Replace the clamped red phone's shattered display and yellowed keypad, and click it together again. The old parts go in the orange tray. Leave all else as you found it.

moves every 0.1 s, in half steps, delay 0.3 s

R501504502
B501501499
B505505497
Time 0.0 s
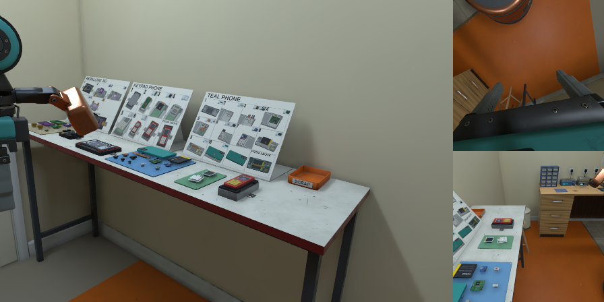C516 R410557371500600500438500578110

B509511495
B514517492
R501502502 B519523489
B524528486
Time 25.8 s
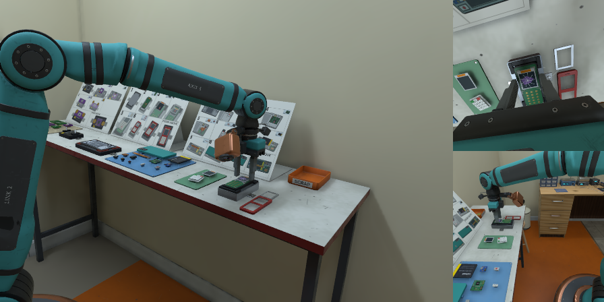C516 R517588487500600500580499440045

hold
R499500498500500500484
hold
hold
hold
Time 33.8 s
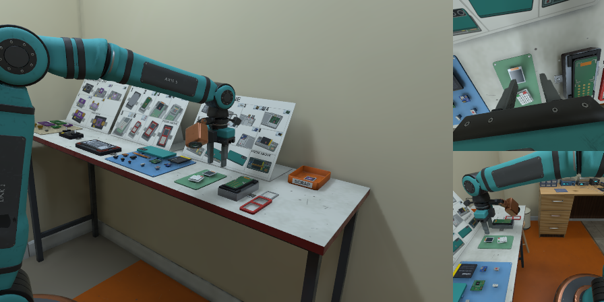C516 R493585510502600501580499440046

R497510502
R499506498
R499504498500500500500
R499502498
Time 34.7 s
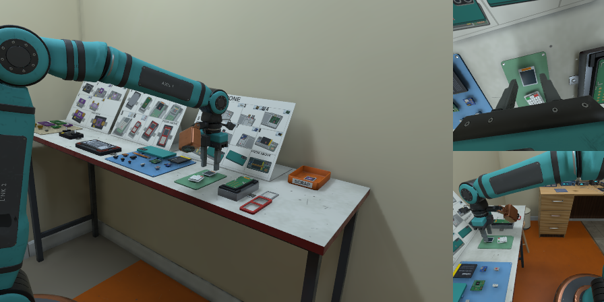C516 R489590513500600500580500440046

R497522500
R499516498
R499510498
hold
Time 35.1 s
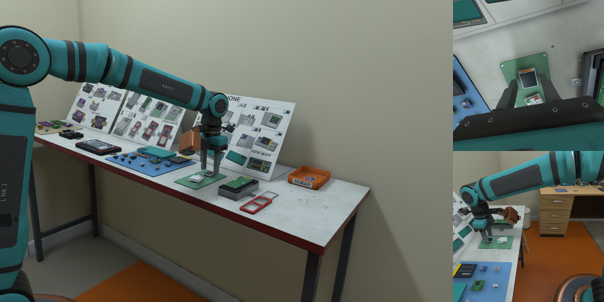C516 R489593513500600500580500440046

hold
R499500498500500500482
hold
hold
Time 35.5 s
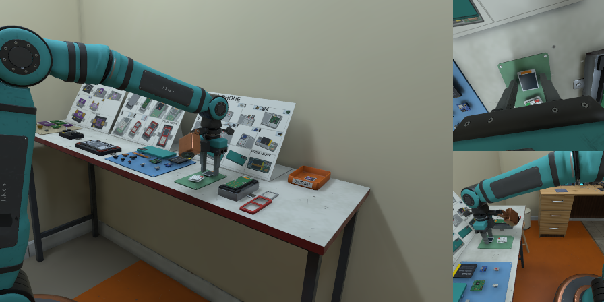C516 R489594513500600500580500440046

hold
R499502498500500500493
R499502498500500500504
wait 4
R497496500
R499486498
R504464495
R512448486
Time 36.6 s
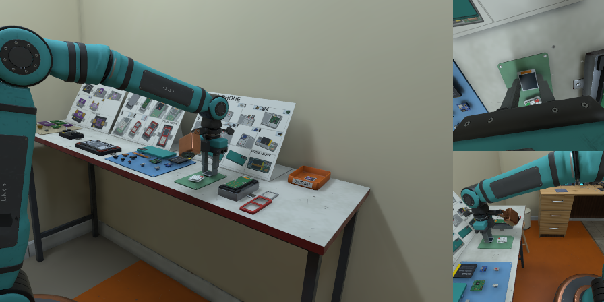C516 R489594513500600500580500440034

R533446468
R555458446
R579478426
R591492415
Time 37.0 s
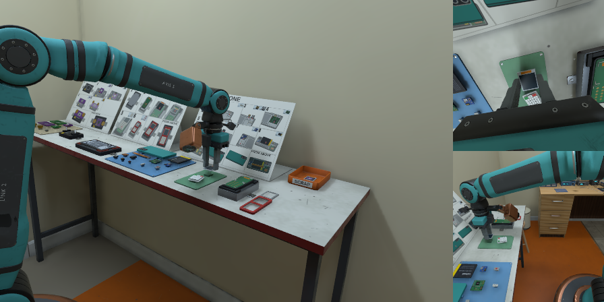C516 R490588512500600500580500440034

R596500411
R591504415
R573512431
R550518450
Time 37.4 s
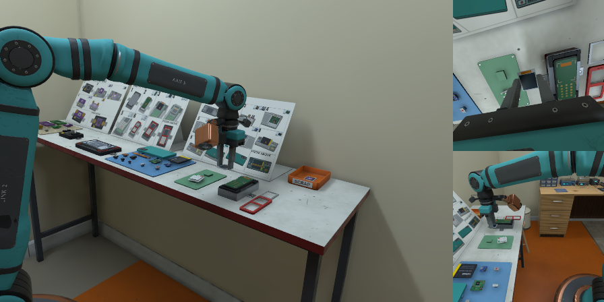C516 R504584499499600500580501440034

R527516472
R512514489
hold
R497506500
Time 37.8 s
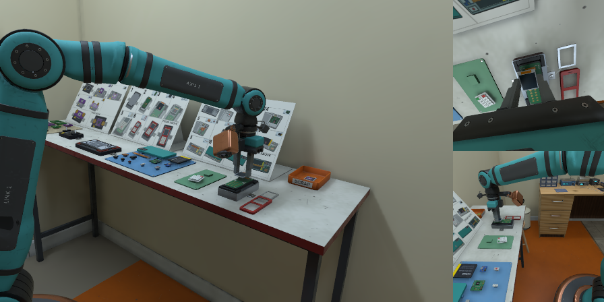C516 R516586488500600500580501440034

R497502500
hold
hold
R499504498
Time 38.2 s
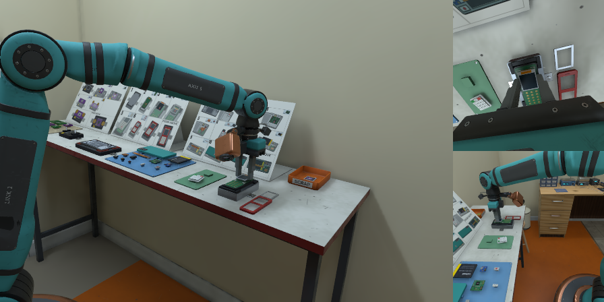C516 R517587487500600500580500440034

R497506500
R497508500
R497508500
R499506498
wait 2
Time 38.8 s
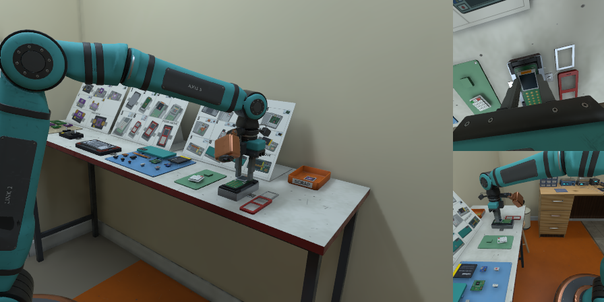C516 R517588487500600500580500440034

R499502498500500500510
R499498498500500500509
hold
hold
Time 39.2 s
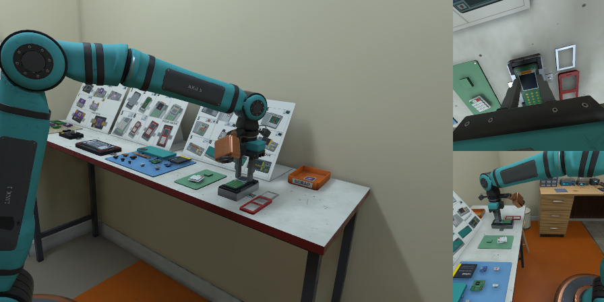C516 R517588487500600500580500440035

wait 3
R497494500
R502486499500500500508
R512480493
R531478484
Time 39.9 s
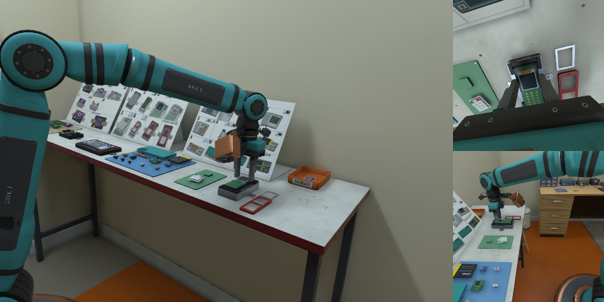C516 R517588487500600500580500440043

R556484471
R577492460
R583508458
R576524461
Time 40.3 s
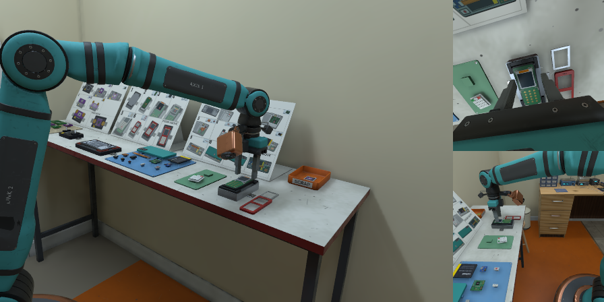C516 R519585486500600500580500440051

R552536473
R530542483
R510534493
R502522496
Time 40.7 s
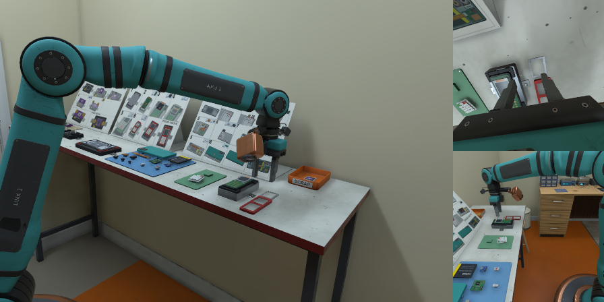C516 R533585480499600500580501440051

R499512498
hold
hold
hold
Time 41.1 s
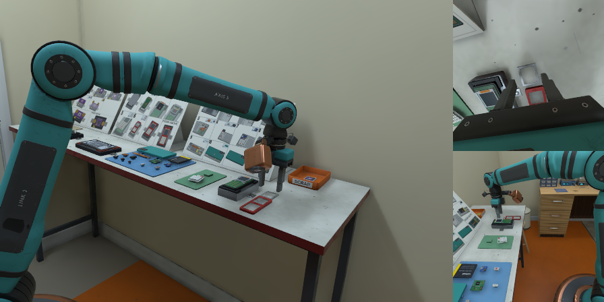C516 R537592478500600500580500440051

R500510500
R500520500
R500526500
R500524500
